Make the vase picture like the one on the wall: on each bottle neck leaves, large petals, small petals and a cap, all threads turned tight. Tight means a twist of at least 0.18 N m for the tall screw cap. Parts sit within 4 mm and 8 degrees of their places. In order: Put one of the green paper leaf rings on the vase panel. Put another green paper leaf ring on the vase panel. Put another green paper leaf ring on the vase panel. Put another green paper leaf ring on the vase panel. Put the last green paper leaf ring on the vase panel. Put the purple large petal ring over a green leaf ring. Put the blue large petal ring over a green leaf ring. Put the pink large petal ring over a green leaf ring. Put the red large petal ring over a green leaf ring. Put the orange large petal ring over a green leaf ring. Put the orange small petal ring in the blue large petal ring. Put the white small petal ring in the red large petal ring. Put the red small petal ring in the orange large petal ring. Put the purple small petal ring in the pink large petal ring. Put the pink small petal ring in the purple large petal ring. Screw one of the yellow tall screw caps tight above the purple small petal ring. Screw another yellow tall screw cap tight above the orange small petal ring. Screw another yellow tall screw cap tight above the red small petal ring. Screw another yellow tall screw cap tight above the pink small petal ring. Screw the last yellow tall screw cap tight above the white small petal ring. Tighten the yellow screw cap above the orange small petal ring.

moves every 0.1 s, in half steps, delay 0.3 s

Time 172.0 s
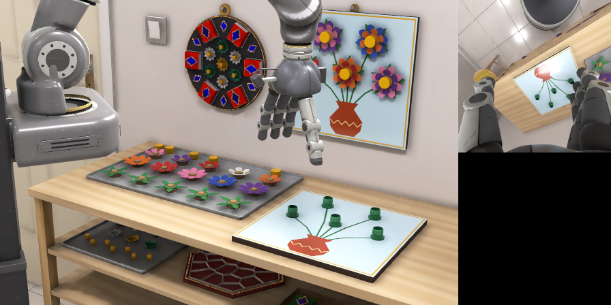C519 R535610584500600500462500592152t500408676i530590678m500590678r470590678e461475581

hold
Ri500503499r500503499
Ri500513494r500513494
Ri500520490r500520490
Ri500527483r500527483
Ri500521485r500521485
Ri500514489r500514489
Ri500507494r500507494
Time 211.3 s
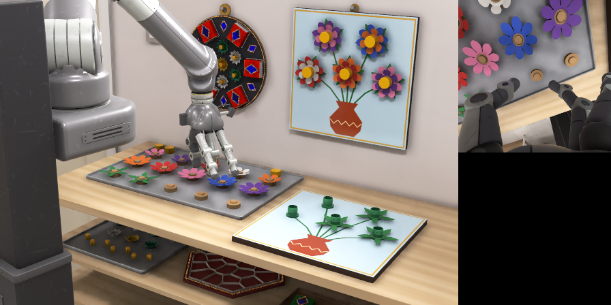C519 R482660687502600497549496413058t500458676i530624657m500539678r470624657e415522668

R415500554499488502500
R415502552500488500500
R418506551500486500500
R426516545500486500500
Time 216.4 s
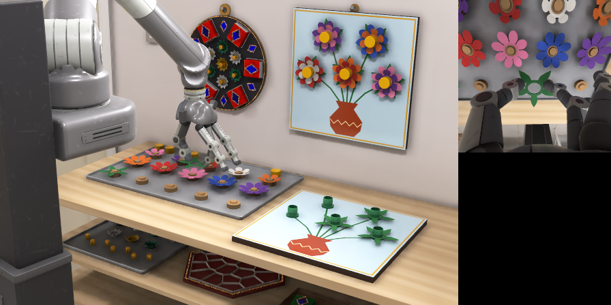C519 R483660698503600498583497444036t500468676i530614665m500527678r470614665e418521667

R601500464500492500500e571514494
R599500462500490500500
R599500463501490498500
R601498464501490498500
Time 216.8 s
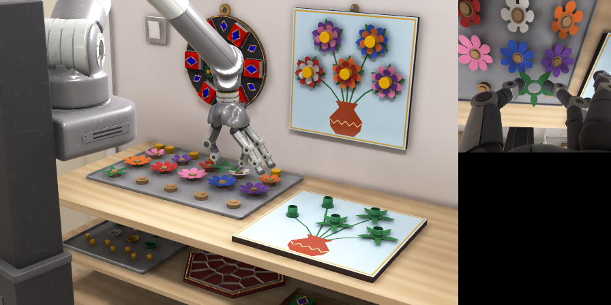C519 R505660689503600499587497450036t500468676i530614665m500527678r470614665e436521667

R599500463500490500500
R599500463500490500500
R599500463501490498500
R601500464501490498500
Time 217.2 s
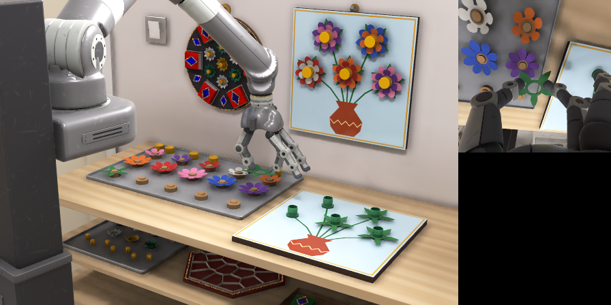C519 R528660681503600499590497457036t500468676i530614665m500527678r470614665e454525664

R598504465500490500500e568540474
R587510468501490498500
R572518474501490498500
R550524483501490498500
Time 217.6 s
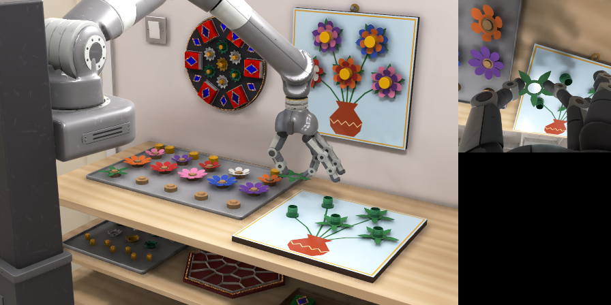C519 R550660673503600499594497465036t500468676i530614665m500527678r470614665e471531658

R532528487501490498500
R516526495501492498500
R505520497
hold
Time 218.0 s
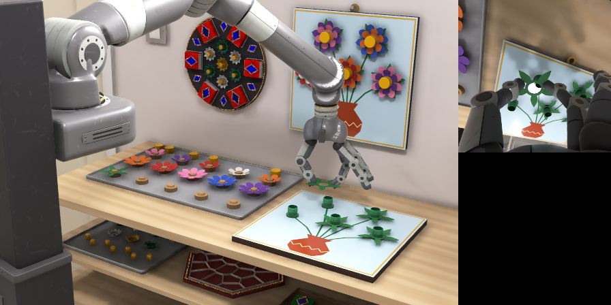C519 R566664667503600499596497472036t500468676i530614665m500527678r470614665e483540653

R500502500
hold
hold
R497502495
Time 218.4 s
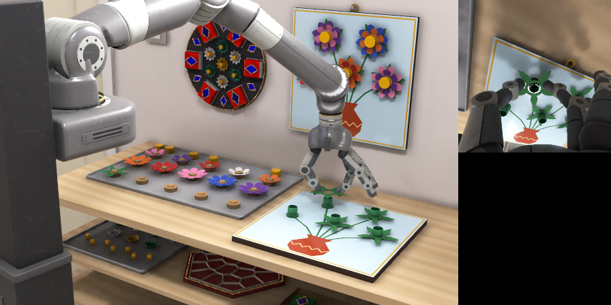C519 R568668666503600499597497476036t500468676i530614665m500527678r470614665e486544652

R497506491
R497508491
R497508491500502500500
R498506493
R499506496
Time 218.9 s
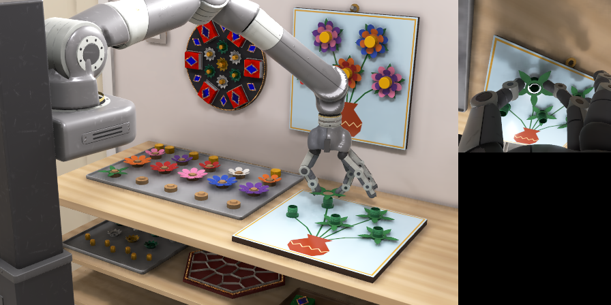C519 R568669665504600499597496476036t500468676i530614665m500527678r470614665e486543651

R501510498
R500510500
R500510500
R500510500
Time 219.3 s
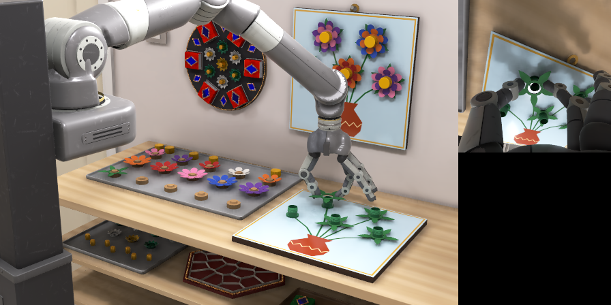C519 R568670664504600499597496475036t500468676i530614665m500527678r470614665e486544651

R500510500
R500510500
hold
hold
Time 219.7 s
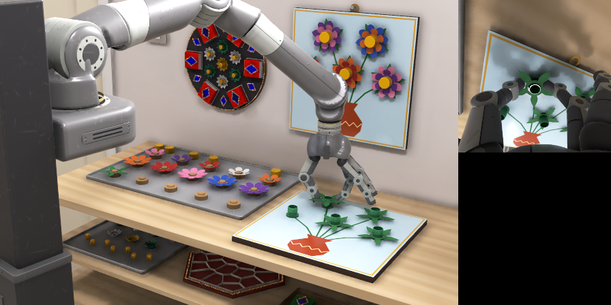C519 R568673664503600499597496475036t500468676i530614665m500527678r470614665e486546651

Rt500501500m500498499
Rm500499500
Rt500499500m500501500
Rt500498500m500502500
Rt500496500m500503500
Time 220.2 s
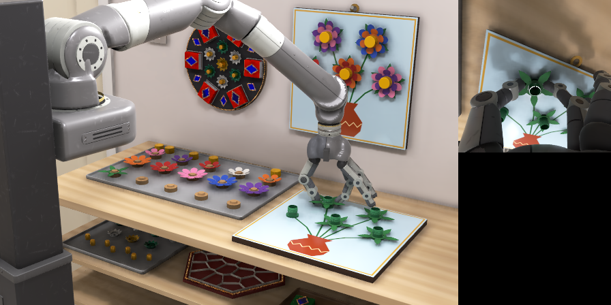C519 R568674664503600499597496475036t500468676i530614665m500527678r470614665e487546651

Rt500494500m500504500
Rt500488500i500505496m500511499r500505496
Rt500488500i500507494r500508495
Rt500489500i500508494m500506500r500507495
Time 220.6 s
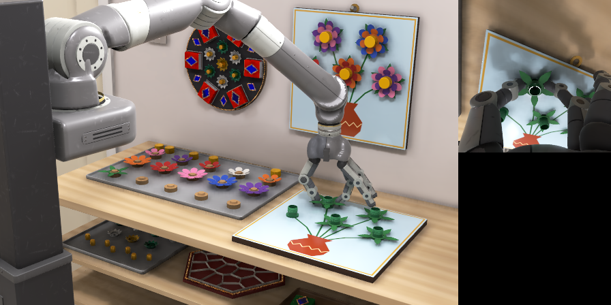C519 R568674664503600499597496475039t500467676i530614665m500530678r470614665e487546651

Rt500492500i500506495r500505496
Rr500502498
R500492500m500499500r500503497
R500482500t500499501i500501499
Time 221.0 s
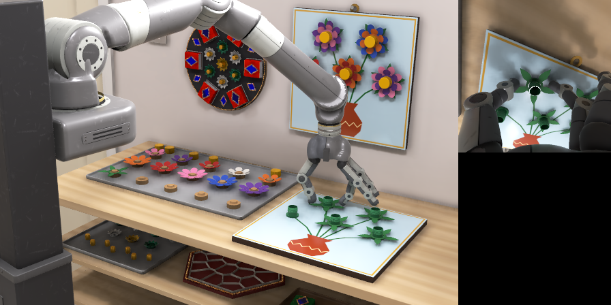C519 R568674664503600499597496475060t500456675i530621660m500539678r470622659e487546651

R500468500t500505501r500505496
R496456501t500506500r500505496
R476448509500504500500t500506500
R454450518500510500500r500503497
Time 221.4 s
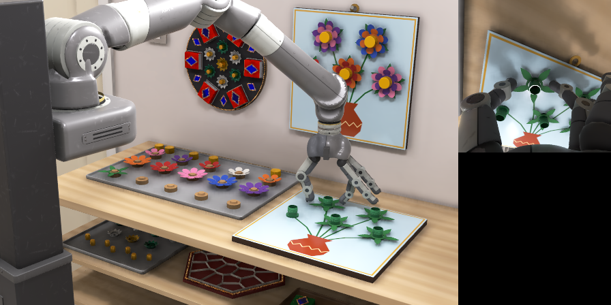C519 R568672664504600499597496475064t500452676i530624657m500539678r470619662e486545651

R429466531499516502500
R409486539499520502500e428470539
R402496541499522502500r500501499
R400500540499520502500
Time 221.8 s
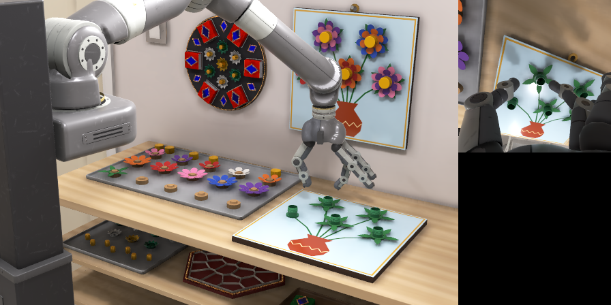C519 R562662666504600500596496471058t500458676i530624657m500539678r470623658e480535653

R402500541499520502500
R402500541499522502500
R401500543500520500500
R400500540500520500500e416492523
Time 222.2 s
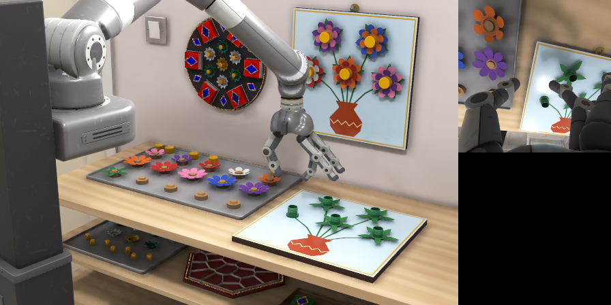C519 R541660675503600499590497456057t500458676i530624657m500539678r470624657e464528661

R403500539499520502500e415498520
R402500541499520502500
R402500541499520502500
R402500541499520502500
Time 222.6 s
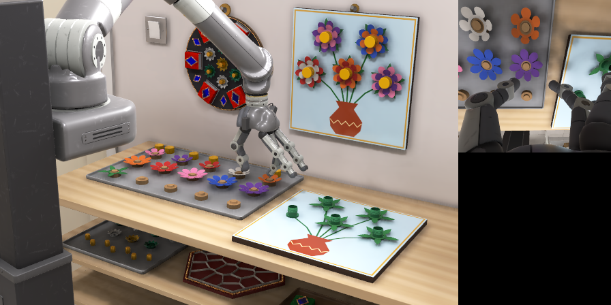C519 R519660684503600499581497442057t500458676i530624657m500539678r470624657e446525666

R402500541500522500500
R402502541500522500500
R402500541499520502500
R403500539499520502500
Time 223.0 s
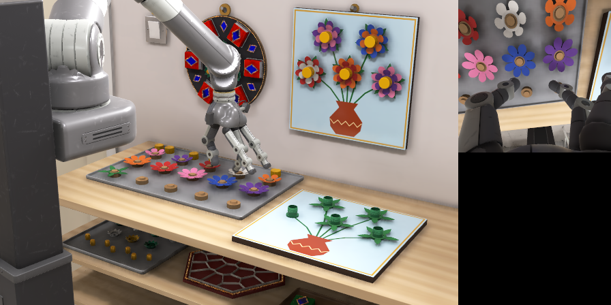C519 R497660693502600498571497430057t500458676i530624657m500539678r470624657e427524669

R402500541500520500500e418512492
R402500541500520500500e419518490
R402500541499520502500
R402502541499520502500
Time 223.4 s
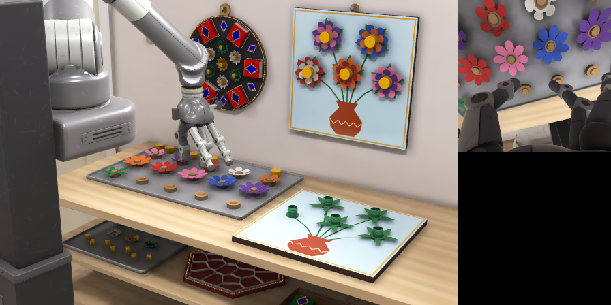C519 R475660702502600498558497419057t500458676i530624657m500539678r470624657e409525668

R402500541500520500500
R402500541500520500500
R400502540500520500500
R405508538500520500500
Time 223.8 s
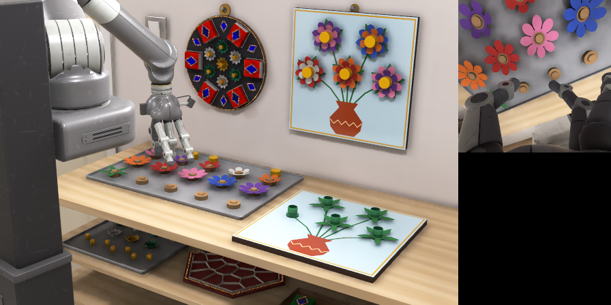C519 R453660712501600497544497410057t500458676i530624657m500539678r470624657e392529665

R417516533502522501500
R432524528502522501500e465538492
R453530520499520502500e475542498
R473534512499518502500
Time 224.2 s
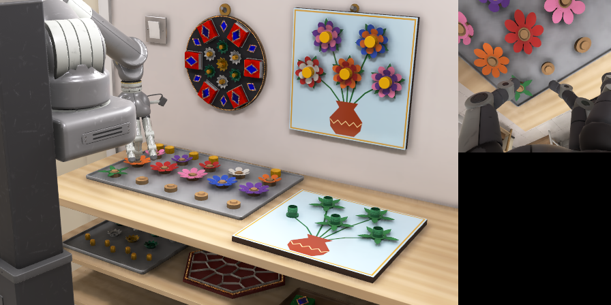C519 R431660721501600497529496404057t500458676i530624657m500539678r470624657e378534661

R490528505502516501500
R497520501502510501500
R498508499500504500500
R500502500500502500500
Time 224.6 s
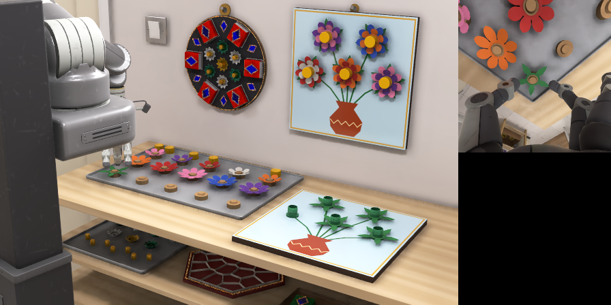C519 R419667726501600496513496401057t500458676i530624657m500539678r470624657e373543660

hold
hold
R503504499t500504500m500496500
R503510499t500503499i500499501m500496499r500499501
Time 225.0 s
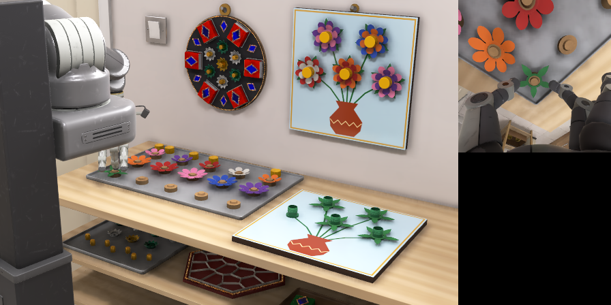C519 R419670726501600497508497400057t500458676i530624657m500539678r470625657e372545661

R503516499i500496504m500496499r500495504
R503518499t500501500i500501500m500499500r500501500
R503520499t500502500i500498502m500498500r500498502
R500522500i500502498m500499501r500503498
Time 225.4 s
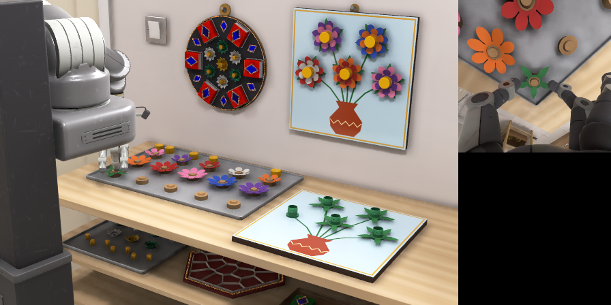C519 R419671726500600497508497400053t500460676i530624657m500536678r470624657e372546661

R500518500i500500499m500497500r500500501
R501512498i500504497m500500501r500502498
R501506498t500502500i500502498m500497499r500499501
Rt500501500i500505496m500501500r500502498
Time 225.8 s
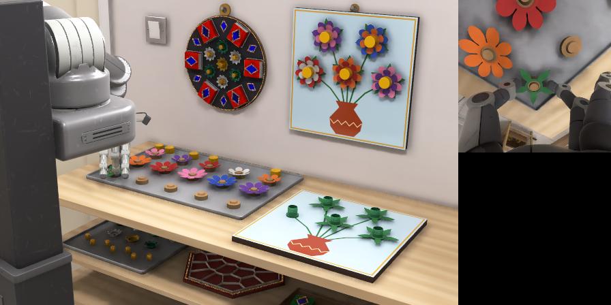C519 R419675726500600497508497400049t500462676i530621660m500534678r470623658e373549662

Ri500505496
Ri500504496r500502498
Rt500504500i500501499m500496500
hold
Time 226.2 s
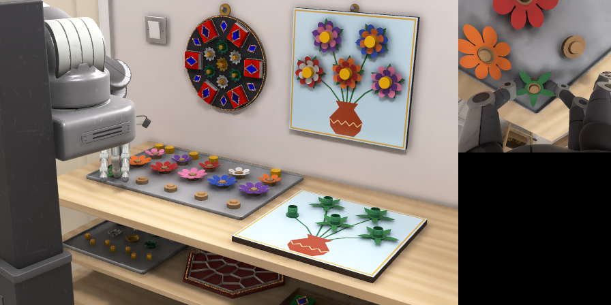C519 R419677726500600497508497400046t500463675i530621660m500533678r470623659e373550662

Rt500504500m500495500
Rt500504500m500496500
Rt500504500m500496500
Rt500504500m500495500
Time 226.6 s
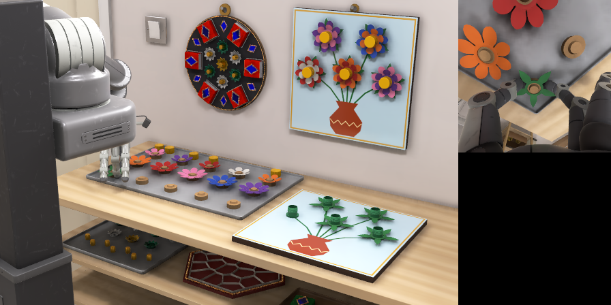C519 R419677725500600497508497400043t500465675i530623659m500531678r470622659e373550662

Rt500501500m500499500
Rt500501500i500499500m500497499r500500499
R500500500t500502500i500498502m500496499r500499501
R500494500i500498502r500499501
R500486500
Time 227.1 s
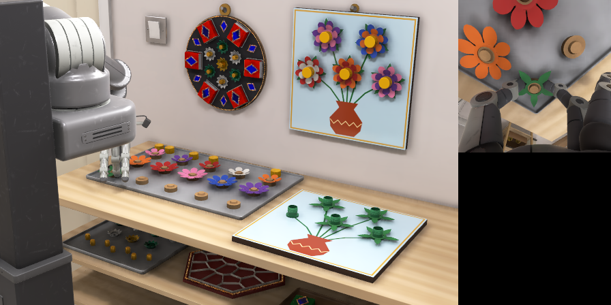C519 R419677725500600497508497400037t500468676i530623659m500528678r470622659e373550662

R503472499t500503499r500499500
R505460497
R518446489i500499501r500499501
R535440478r500496503
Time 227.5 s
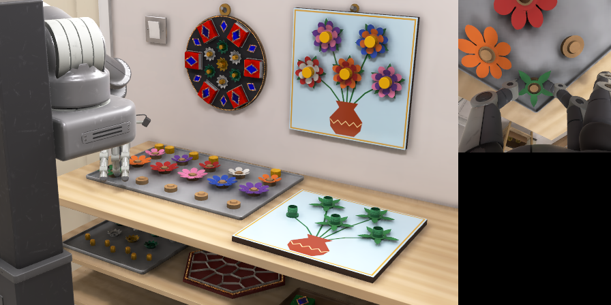C519 R419676725500600497508497400036t500468676i530620662m500527678r470620661e373549662

R559450463
R582466451r500498501e530462506
R592484446r500499501e538474513
R590496444e545480517
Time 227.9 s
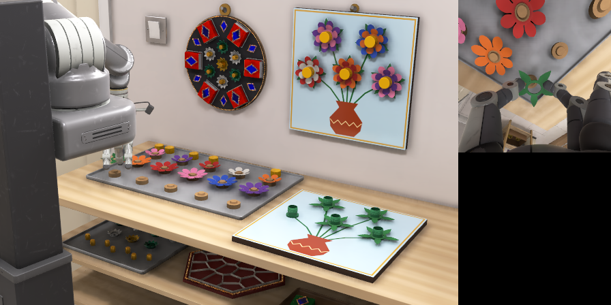C519 R423664723500600497508497400036t500468676i530619662m500527678r470618663e374539660

R590500444e549484518
R592500444e553486518
R593498443r500501499e557490519
R593500443
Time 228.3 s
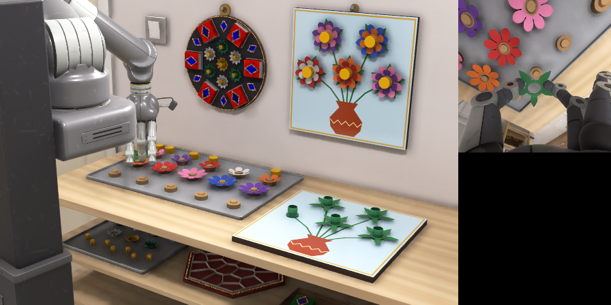C519 R442660711500600497508497400036t500468676i530619662m500527678r470615665e382532662

R592500444
R592500444r500499500
R593498443
R591498442
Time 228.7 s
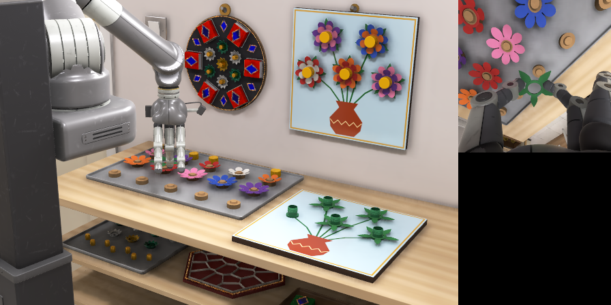C519 R463660698500600497508497400036t500468676i530619662m500527678r470615665e394529666

R591500442e573500510
R592500444e573506508
R592500444e578508505
R593500443e580506501
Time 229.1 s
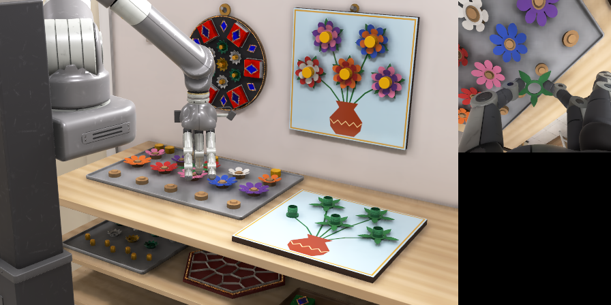C519 R484660686500600497508497400036t500468676i530619662m500527678r470613665e411527669

R591500442e581508498
R590500444e582510494
R592498444e583512490
R592498444e580514487
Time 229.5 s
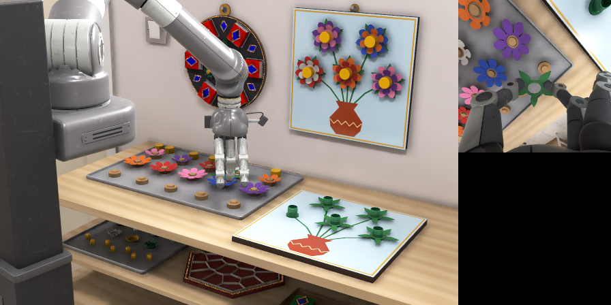C519 R505660673500600497508497400036t500468676i530619662m500527678r470613665e429528670

R591502442
R589504443
R579510453500500500500
R566518461
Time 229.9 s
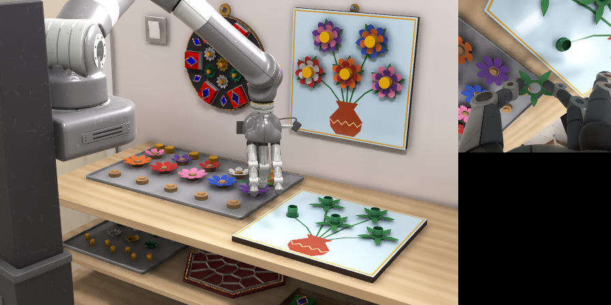C519 R525660660500600497508497400036t500468676i530619662m500527678r470613665e447530668

R546524471
R529528482
R515524492
R505518497
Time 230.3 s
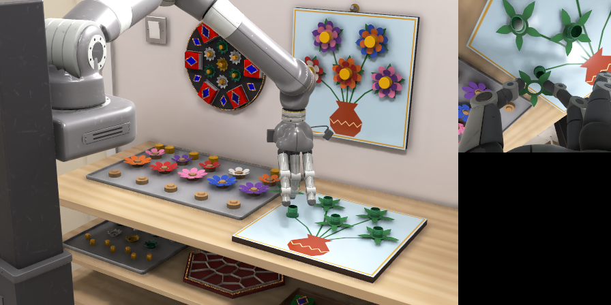C519 R543662649499600496508497400036t500468676i530619662m500527678r470614665e464535663

R500510500
hold
hold
R496502499
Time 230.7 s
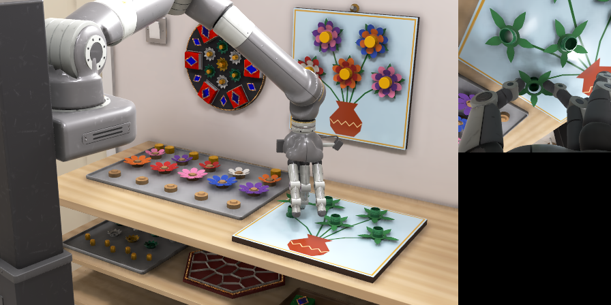C519 R547668647499600497508497400036t500468676i530619662m500527678r470614665e469540662

R492504499500502500500
R492506499
R494506500500502500500
R496508501
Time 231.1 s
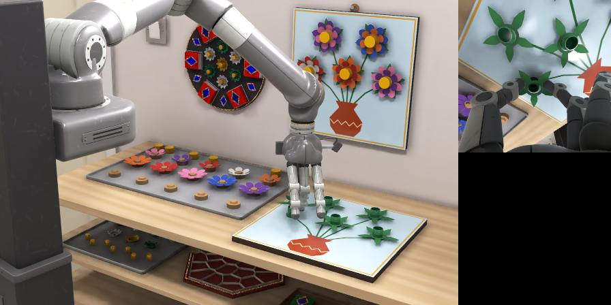C519 R547669647500600497508497400036t500468676i530619662m500527678r470614665e469540662

R497508501
R500508500
R500508500
R500510500
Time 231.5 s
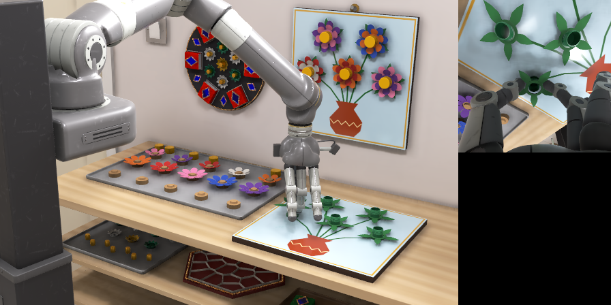C519 R545670647500600497506497400036t500468676i530619662m500527678r470614665e469540663

R500510500
R500510500
R500510500
hold
